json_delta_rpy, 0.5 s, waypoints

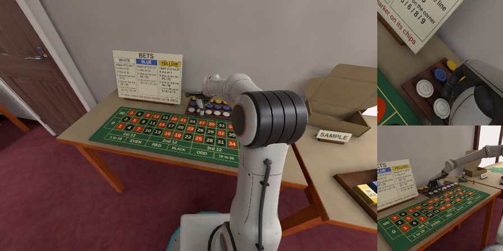R 738 74 16, 0 0 -100, 100 10 0, 29, tips 23 32 155, 23 102 157, 9 62 106, -14 57 93, -30 56 84. Base. Camera 24 155 565, 73 -1 -69, -2 -100 0

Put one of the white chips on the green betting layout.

{"arm": {"grip": 0.14, "thumb": {"thumb_x": 0.6, "thumb_y": 4.1, "thumb_z": -0.7}, "index": {"index_x": 0.8, "index_y": -8.6, "index_z": -1.9}, "middle": {"middle_x": 0.0, "middle_y": -0.2, "middle_z": -1.3}, "ring": {"ring_x": -1.0, "ring_y": 0.0, "ring_z": 0.0}, "little": {"little_x": 1.0, "little_y": 0.0, "little_z": 0.0}}, "base": {"forward": -0.1, "left": -0.1, "turn_left": 0.0}}
